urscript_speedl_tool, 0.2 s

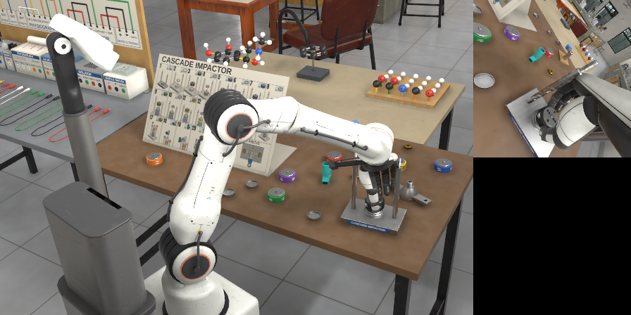R 329 1008 1383, 16 99 -4, 11 3 99, 48, tips 22 32 177, 30 102 178, 5 101 178, -18 95 173, -39 98 155. Base. Camera 1083, -4 52 85, 100 7 0

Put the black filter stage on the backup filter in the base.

speedl(in_tool([0.011, 0.001, 0.030, 0.00, 0.00, 0.00]), a=5)
rq_move(192)
set_thumb([0.000, 0.000, 0.000])
set_index([0.000, 0.000, 0.000])
set_middle([0.000, 0.000, 0.000])
set_ring([0.000, 0.000, 0.000])
set_little([0.000, 0.000, 0.000])
set_base([0.000, 0.000, 0.00])
